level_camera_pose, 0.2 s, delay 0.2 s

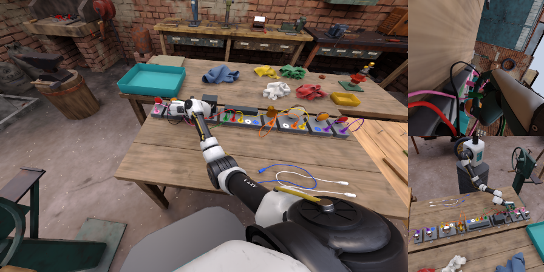R -152 524 633, -28 47 84, -95 -3 -30, 1, tips 16 35 106, 23 57 108, 6 45 63, -10 43 56, -22 42 51. Base. Camera 1390, 2 78 63, 100 -3 0
R462631408472547584405497470001t500500500i500500500m500500500r500500500l500500500 B500500500

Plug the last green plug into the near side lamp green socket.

R462631408472547584405497470000t502505498i497494497m500500501
